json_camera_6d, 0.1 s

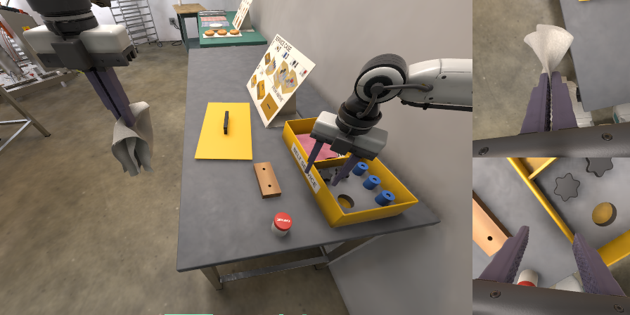R 233 45 475, 0 66 75, 82 43 -38, 62. L -243 -84 385, 0 67 74, 100 -3 3, 4. Base. Head 0 48. Camera 503, 0 -67 -74
{"right": {"position": [0.233, 0.045, 0.475], "rotation": [0.572, -0.614, 0.544, 0.820, 0.425, -0.382], "gripper": 0.062}, "left": {"position": [-0.243, -0.084, 0.385], "rotation": [-0.046, -0.741, 0.670, 0.999, -0.032, 0.034], "gripper": 0.004}, "base": [0.000, 0.000, 0.000], "head": [0.001, 0.836]}

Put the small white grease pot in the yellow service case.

{"right": {"position": [0.196, 0.070, 0.452], "rotation": [0.571, -0.610, 0.549, 0.821, 0.424, -0.384], "gripper": 0.062}, "left": {"position": [-0.243, -0.084, 0.385], "rotation": [-0.048, -0.742, 0.669, 0.999, -0.033, 0.035], "gripper": 0.000}, "base": [0.000, 0.000, 0.000], "head": [0.002, 0.836]}
